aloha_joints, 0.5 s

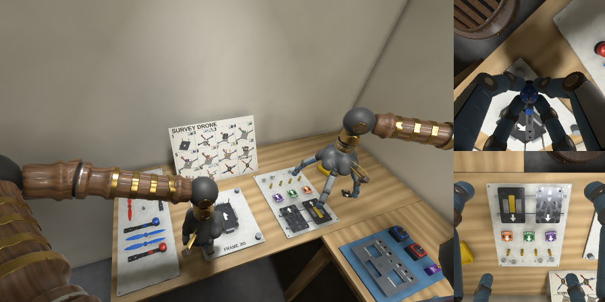R joints 82 90 -95 134 86 -87 7, 475 -382 230, 0 0 -100, 71 71 0, 195, tips 0 -110 179, 109 0 179, 0 109 179, -109 0 179. L joints 36 91 -117 131 73 -70 12, 457 91 99, 0 1 -100, -8 100 1, 22, tips 0 21 178, 21 0 178, 0 -21 178, -20 0 178. Torso joints 430. Base. Camera 116 170 852, 68 -28 -68, -33 -94 6
[0.632, 1.593, -2.036, 2.285, 1.266, -1.214, 0.209, 0.11, 0.000, 0.021, 0.178, 0.021, 0.000, 0.178, 0.000, -0.021, 0.178, -0.020, 0.000, 0.178, 1.431, 1.562, -1.658, 2.334, 1.501, -1.514, 0.119, 1.00, 0.000, -0.110, 0.179, 0.109, 0.000, 0.179, 0.000, 0.109, 0.179, -0.109, 0.000, 0.179, 0.430, 0.000, 0.000, 0.000]

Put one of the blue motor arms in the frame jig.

[0.613, 1.606, -2.027, 2.276, 1.295, -1.205, 0.123, 0.04, 0.000, 0.006, 0.170, -0.001, 0.000, 0.165, 0.000, 0.003, 0.165, 0.001, 0.000, 0.165, 1.432, 1.562, -1.658, 2.334, 1.501, -1.513, 0.119, 1.00, 0.000, -0.110, 0.179, 0.109, 0.000, 0.179, 0.000, 0.109, 0.179, -0.109, 0.000, 0.179, 0.429, 0.000, 0.000, 0.000]
